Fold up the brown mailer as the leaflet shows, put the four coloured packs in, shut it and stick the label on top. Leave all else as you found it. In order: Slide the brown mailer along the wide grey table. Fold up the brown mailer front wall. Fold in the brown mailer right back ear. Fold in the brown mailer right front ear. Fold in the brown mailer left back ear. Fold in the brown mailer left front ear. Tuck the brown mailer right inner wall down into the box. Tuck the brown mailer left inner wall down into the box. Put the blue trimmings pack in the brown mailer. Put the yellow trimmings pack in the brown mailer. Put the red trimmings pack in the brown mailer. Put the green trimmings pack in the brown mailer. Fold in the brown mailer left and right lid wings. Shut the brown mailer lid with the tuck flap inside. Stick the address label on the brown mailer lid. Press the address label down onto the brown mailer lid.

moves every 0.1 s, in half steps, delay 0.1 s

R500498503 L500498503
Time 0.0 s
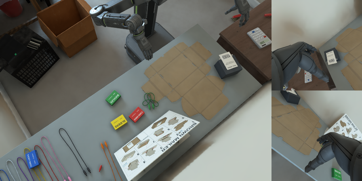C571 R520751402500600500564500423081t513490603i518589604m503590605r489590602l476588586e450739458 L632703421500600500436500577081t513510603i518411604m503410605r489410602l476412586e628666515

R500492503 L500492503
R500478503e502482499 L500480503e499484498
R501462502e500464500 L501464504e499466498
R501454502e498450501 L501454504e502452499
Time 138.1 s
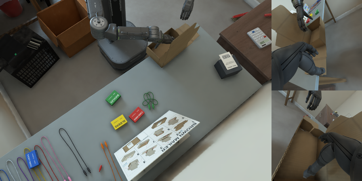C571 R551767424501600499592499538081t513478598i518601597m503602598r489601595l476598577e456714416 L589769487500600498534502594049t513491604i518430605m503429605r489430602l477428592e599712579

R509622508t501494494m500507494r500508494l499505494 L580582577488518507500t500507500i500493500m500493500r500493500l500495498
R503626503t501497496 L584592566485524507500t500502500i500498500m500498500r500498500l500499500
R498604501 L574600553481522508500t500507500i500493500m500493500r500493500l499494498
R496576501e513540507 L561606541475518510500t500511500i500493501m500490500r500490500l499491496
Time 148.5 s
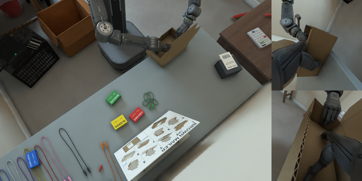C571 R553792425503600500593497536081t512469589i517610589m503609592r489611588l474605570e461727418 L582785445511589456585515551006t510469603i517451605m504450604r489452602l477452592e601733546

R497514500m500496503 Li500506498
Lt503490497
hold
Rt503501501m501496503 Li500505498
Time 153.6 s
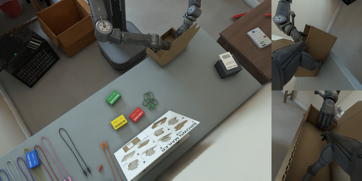C571 R553784425500600500593500536081t513469589i518610590m503601596r489611588l474605570e460723417 L582786445509590458585515551007t512470604i518451604m504450604r489451603l476449592e601734546

R482414491500504500500t499503503i500498502m500503500r500496503l501497504e478450495 L497500484i500509497
R453438474500514500500i500497502m500498502 L498500463497502497500t502483493i500510496m500503499r501504498l501502500
R426458457502522499500t500502501i500497502m500499501r500498501l500499501 L499500444499504498500m500504498r501505498l501503499
R413472447502528499500t500504503i500493505m500495504r500496504l501497504 L500500433499504498500t502482493
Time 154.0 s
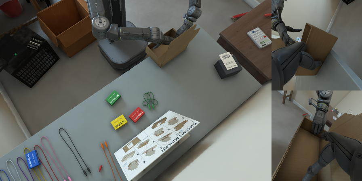C571 R549768422500600499595500532081t512471592i518608592m503607594r490607590l475603573e452713415 L582786441509590457585515550005t512469604i518451604m504451604r490452603l477451592e600735541

R409476445502528499500t500508506i500493505m500495504r500496504 L499500429499504498500m500503499r500503499
R409478445500530500500t500509507i500495504l501493507e412484502 L502500429l500501500
R410478446500528500500t500509505i500493505m500495503r500492505l501491508e415482507 L502500429499504498500
R410478446500530500500t500507504i500496503m500495503r500494504l501496504 L503500431
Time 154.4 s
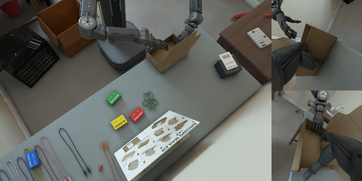C571 R536764414501600500598499518081t513478597i518601596m503602598r490604594l476599577e440711415 L583786431508590457587515548005t513469604i518451604m504451604r489452602l477452592e597736532

R410476446500528500500t500505503i500491506m500490506r500490506l500495504 L502500429497504500500
R410476446500528500500t500505503i500494504m500490506r500495503l500496503 L502500429
R410476446500528500500t500504502i500492504m500489504r500491504l500492506 L502500429497504500500
R412478445500530500500t500506502i500492503m500495501r500495502 L502500429499504498500
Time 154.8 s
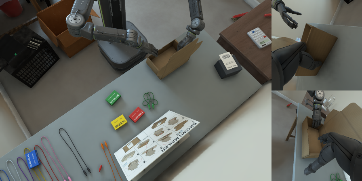C571 R521760404502600499600498501081t513485601i518594602m503593604r490594600l476592583e425709417 L584786419507590457588515546005t513469604i518451604m504451604r489452603l476451592e591738518

R420480452500526500500t500505502i500493502m500496500r500496502 L500500443t501486494i500507498m500502499
R437488463500522500500i500496501m500498500r500496501 L499498467t500489496i500505499m500501500r500502499
R451492478500518500500r500496500e464494516 L498496488t500494498i500503499r500501500l500501500
R462496485500514500500t500502500e476496512 Lt500499500i500500499m500501500r501500500l500499500
